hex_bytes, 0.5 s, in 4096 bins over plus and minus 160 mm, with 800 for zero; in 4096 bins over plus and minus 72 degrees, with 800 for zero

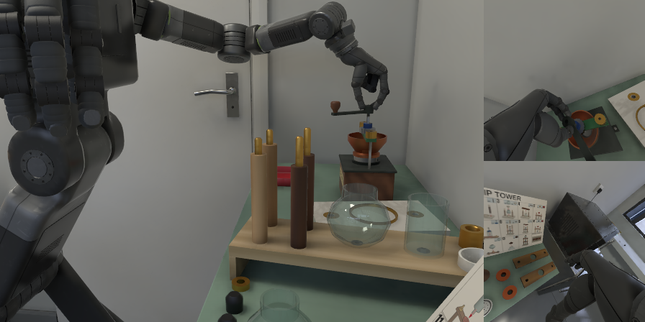R -111 28 278, 0 100 0, 36 0 -93, 96, tips 15 -12 123, 21 106 124, 4 106 125, -13 107 122, -28 104 102. L 305 139 1005, -2 100 -7, -100 -3 -6, 15, tips 15 -31 124, 24 -61 126, 6 -61 125, -10 -43 56, -22 -42 51. Base. Camera 377, -1 26 96, 100 3 0

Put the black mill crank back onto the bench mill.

8008008008008008000008008008008008008008008008008008008008008008007FD80385F7E77F9954FE6800800800800800800800800800800800800800800800800800800
